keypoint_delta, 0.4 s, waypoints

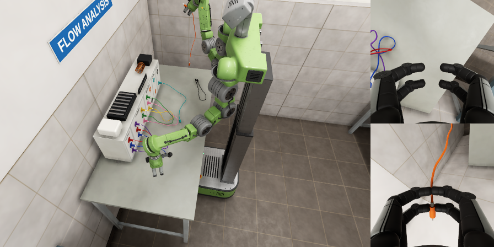R 23 699 1674, -36 61 71, -50 51 -70, 0, tips 18 -6 130, 18 5 131, -18 11 129, -18 -11 129. L -153 1090 552, 0 100 0, 23 0 -97, 26, tips 18 21 131, 18 -21 130, -18 -21 131, -18 21 131. Base. Camera 1284, 0 78 63, 100 0 0

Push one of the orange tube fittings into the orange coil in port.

R500501500t500528474i500462457m500463465r500536465 L500500500501501495499501504t500499500i500500500m500501500r500500500 B500500500
